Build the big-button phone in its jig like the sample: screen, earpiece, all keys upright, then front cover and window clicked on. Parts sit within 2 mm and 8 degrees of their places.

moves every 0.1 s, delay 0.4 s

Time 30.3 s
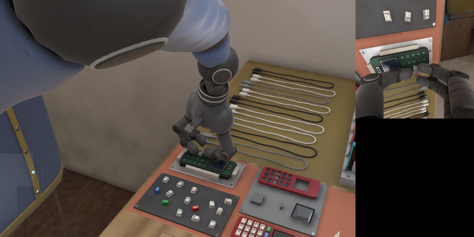C531 R517638442496596528422479559008t500484659i515515660m485514660e487516321

R491503456487500501500e486479504
R492508461488500501500e490484507
R494513471490500501500
R496513481493501500500
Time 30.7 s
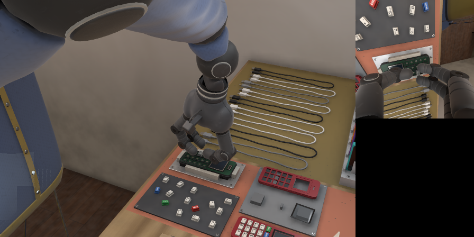C531 R516636434495598522423483561008t500484659i515515660m485514660e482510320

R497509491
R498504497498500500500
hold
hold
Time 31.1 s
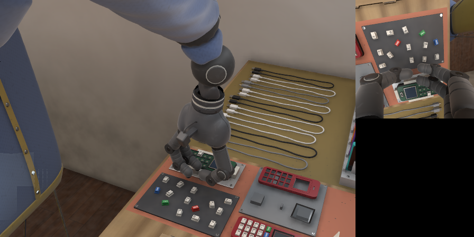C531 R513638417494600506423491564008t500484659i515515660m485514660e478504321

hold
hold
hold
hold
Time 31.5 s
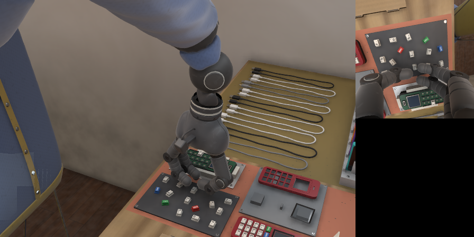C531 R512641414494600503424494564008t500484659i515515660m485514660e478504322

hold
R500503501
R500506501
R499507501
R499506501t500505500i500496500m500496501
Ri500495500
Rt500505500i500495500m500495500
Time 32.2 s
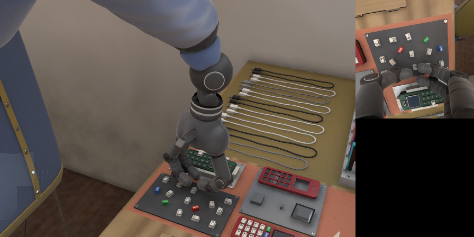C531 R512641414494600503424494564008t500484659i515515660m485514660e478504322

Rt500504500i500495500m500495500
Rt500501499i500499499m500499499
R499499501t500501498i500498498
R499496501
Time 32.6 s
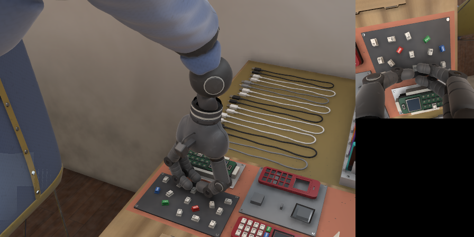C531 R512643414494600503424494564001t500488659i515512660m485511661e480505323

R500492501t500503498i500496498m500499499
R500489501500498500500t500503499m500498500
R500486504501491500500
R499485507501482500500e492485508
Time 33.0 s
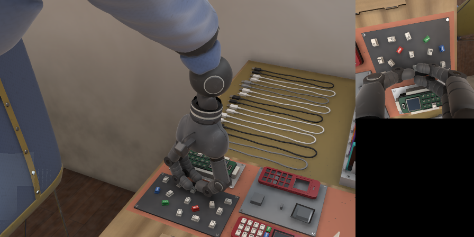C531 R512642414494600503424494564000t500488659i515512661m485509660e479505322

R499488510501470501500e493483517
R500493512501461501500e495484524
R500498514501455502500e497486529
R500500516501451502500e497485535
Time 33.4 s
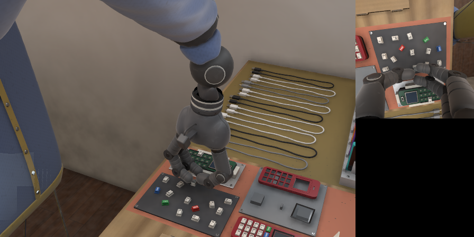C531 R512637415494600503419493558000t500489659i515512661m485508659e477502322

R500501516501448502500e496484540
R499501517501446503500e494482543
R499501517501446503500e492482547
R499501517500446503500
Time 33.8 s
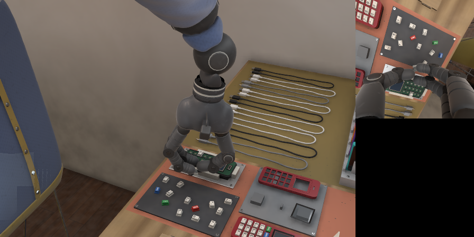C531 R512634420491600500401491504000t500489659i515512661m485507659e475496331

R498501517499445502500
R498501517499446502500e483482551
R499500516499448502500e484486543
R499500514499451502500e499500521
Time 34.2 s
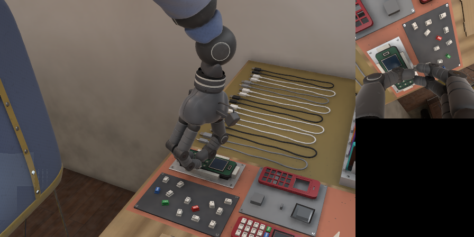C531 R512634427489599493426488434000t500489659i515512661m485507659e472488349

R498501514498452502500e510510505
R498501514498452501500e513512500
R498502514498454500500e511510500
R498503513498459500500e513512497
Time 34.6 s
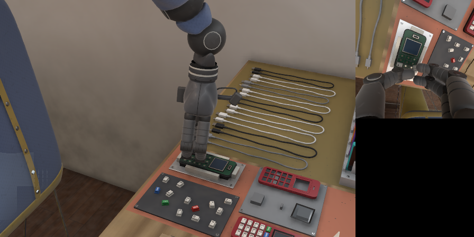C531 R512634433495599484492484402000t500489659i515512661m485507659e466481370

R498506510498467500500e509509499
R498507506499477500500
R498506504500486500500
R499503502500494500500
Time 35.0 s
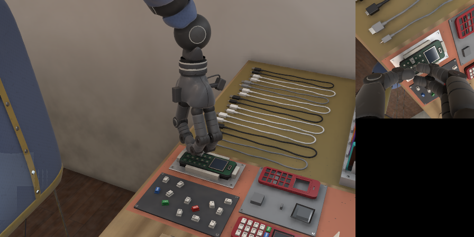C531 R512635439506598482555481419000t500489659i515512661m485507659e470485371

hold
hold
hold
hold
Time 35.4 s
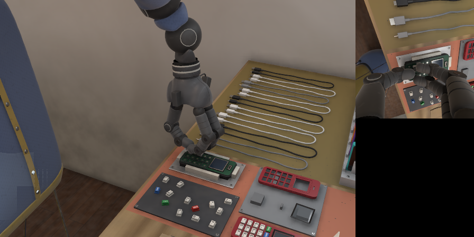C531 R511637441511598483577481439000t500489659i515512661m485507659e472488372

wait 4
R499503501
R498505501501500500500
R498506501
R499504500
R499503501
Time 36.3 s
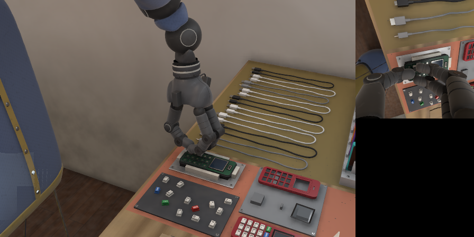C531 R512637441511598483577481439000t500489659i515512661m485507659e472488372

R498501502
R498501502
Rt500501499i500496498
Rt500501500i500499500
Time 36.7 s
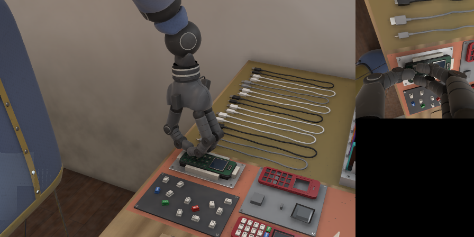C531 R511639441511598483577481439000t500489659i515512661m485507659e473489372

Rt500499500i500501500m500501500
Rt500498500i500502500m500503500
Rt500496500i500504500m500504500
Rt500496500i500504500m500504500
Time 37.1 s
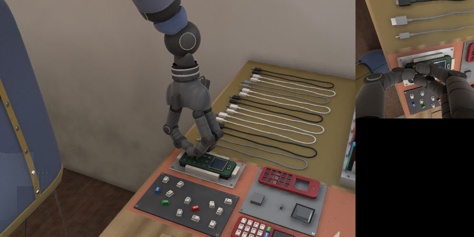C531 R511639442511598483577481439000t500489659i515512661m485507659e473489372

hold
Ri500503500
hold
hold
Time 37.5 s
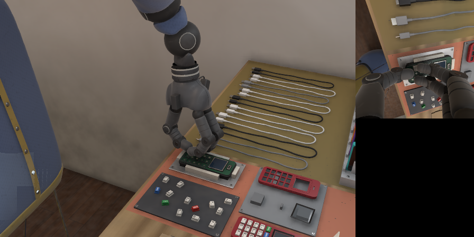C531 R511639442511598484577481439004t500486659i515514661m485510659e473489372

hold
R500496501i500501501
R499492499
R493492492502500501500i500498500m500502500
R486495484504499502500
R479497472506499504500i500497499
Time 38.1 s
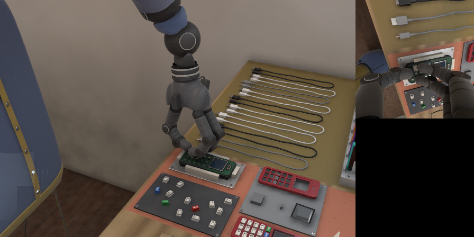C531 R511639442511598483577481439008t500484659i515517660m485512660e473489372

R473499465508500505500e495499437
R472503463508500505500
R474508467507500505500
R480512476505500504500
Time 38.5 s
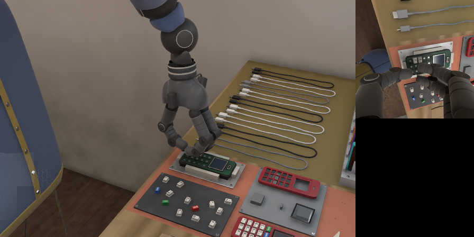C531 R508636437509599487578485439008t500484659i515516661m485514660e472487365

R487513485503500503500
R493509494
R497504498500500501500
hold
